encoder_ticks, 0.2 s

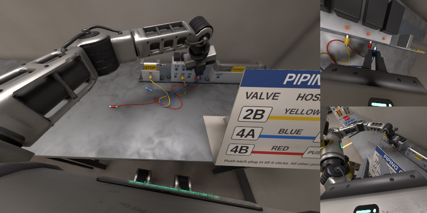R joints 31 70 41 107 -41 108 -14, 255 -335 402, 30 83 -47, 94 -34 0, 28. L joints 85 -1 -85 63 -108 68 75, 563 -112 94, 35 -29 -89, 10 -93 34, 11. Torso joints 388. Base. Head 8 53. Camera 113 10 403, 59 8 -80, 14 -99 0
2403,2844,2509,3265,1580,3282,1886,28,3019,2038,1084,2767,820,2826,2904,11,388,0,0,2048,2140,2655

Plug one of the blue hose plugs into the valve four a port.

2403,2844,2508,3265,1579,3282,1886,28,3019,2026,1087,2733,826,2820,2880,0,388,0,0,2048,2140,2654
